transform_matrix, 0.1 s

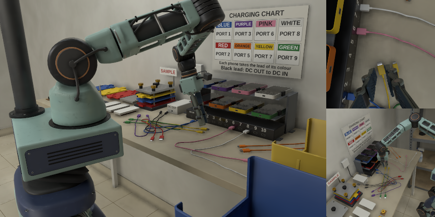R 550 176 45, 17 -24 -96, -82 -58 0, 22. Base. Camera -117 -689 417, 47 84 -28, 87 -50 -3
matrix: 0.553 -0.816 0.167 0.550 -0.780 -0.578 -0.240 0.176 0.292 0.002 -0.956 0.045; gripper: 0.022
base: 0.000 0.000 0.000

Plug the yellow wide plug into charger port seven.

matrix: 0.560 -0.811 0.170 0.549 -0.776 -0.585 -0.236 0.176 0.291 0.001 -0.957 0.031
